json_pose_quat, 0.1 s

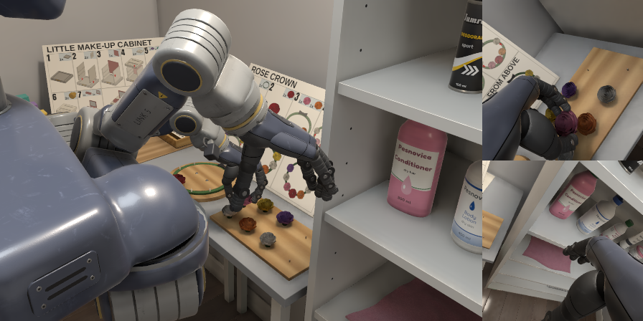R 300 -210 337, 0 0 -100, 91 -42 0, 96, tips 15 -12 123, 21 106 124, 4 106 125, -13 107 122, -28 104 102. L 540 60 100, 0 0 -100, -83 56 0, 33, tips 15 -21 125, 24 -68 126, 6 -69 125, -10 -41 57, -22 -41 51. Base. Camera -132 -530 678, 66 59 -48, 67 -75 0
{"right": {"position": [0.300, -0.210, 0.337], "rotation": [0.001, 0.844, 0.536, -0.001], "gripper": 0.096, "thumb": [0.015, -0.012, 0.123], "index": [0.021, 0.106, 0.124], "middle": [0.004, 0.106, 0.125], "ring": [-0.013, 0.107, 0.122], "little": [-0.028, 0.104, 0.102]}, "left": {"position": [0.540, 0.060, 0.100], "rotation": [0.001, -0.468, 0.884, -0.002], "gripper": 0.033, "thumb": [0.015, -0.021, 0.125], "index": [0.024, -0.068, 0.126], "middle": [0.006, -0.069, 0.125], "ring": [-0.010, -0.041, 0.057], "little": [-0.022, -0.041, 0.051]}, "base": [0.000, 0.000, 0.000]}

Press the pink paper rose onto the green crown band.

{"left": {"position": [0.548, 0.120, 0.099], "rotation": [0.000, -0.468, 0.884, 0.000], "gripper": 0.019, "thumb": [0.016, -0.033, 0.122], "index": [0.023, -0.062, 0.124], "middle": [0.006, -0.064, 0.124], "ring": [-0.010, -0.042, 0.056], "little": [-0.021, -0.041, 0.051]}}
